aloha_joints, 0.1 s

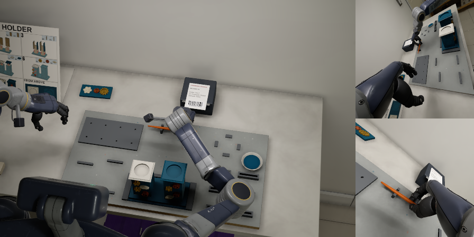R joints 29 73 -77 72 47 -66 41, 651 -136 45, 0 2 -100, 100 5 0, 3, tips 15 37 124, 24 55 126, 6 55 125, -10 42 57, -20 38 53. L joints 56 78 -49 92 92 -96 -22, 484 241 221, 1 0 -100, -58 82 0, 60, tips 14 -9 124, 24 -84 125, 6 -84 125, -10 -40 66, -21 -39 60. Torso joints 488. Base. Camera -415 -357 1621, 57 12 -81, 18 -98 -2
[0.975, 1.359, -0.859, 1.602, 1.610, -1.675, -0.384, 0.63, 0.014, -0.009, 0.124, 0.024, -0.084, 0.125, 0.006, -0.084, 0.125, -0.010, -0.040, 0.066, -0.021, -0.039, 0.060, 0.510, 1.270, -1.353, 1.259, 0.823, -1.156, 0.719, 0.03, 0.015, 0.037, 0.124, 0.024, 0.055, 0.126, 0.006, 0.055, 0.125, -0.010, 0.042, 0.057, -0.020, 0.038, 0.053, 0.488, 0.000, 0.000, 0.000]

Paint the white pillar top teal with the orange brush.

[0.975, 1.359, -0.859, 1.602, 1.610, -1.675, -0.384, 0.62, 0.015, -0.009, 0.124, 0.024, -0.084, 0.125, 0.006, -0.084, 0.125, -0.010, -0.041, 0.065, -0.021, -0.039, 0.060, 0.507, 1.291, -1.334, 1.267, 0.839, -1.183, 0.714, 0.00, 0.021, 0.078, 0.100, 0.019, 0.034, 0.116, 0.005, 0.037, 0.114, -0.011, 0.042, 0.056, -0.019, 0.038, 0.054, 0.488, 0.000, 0.000, 0.000]
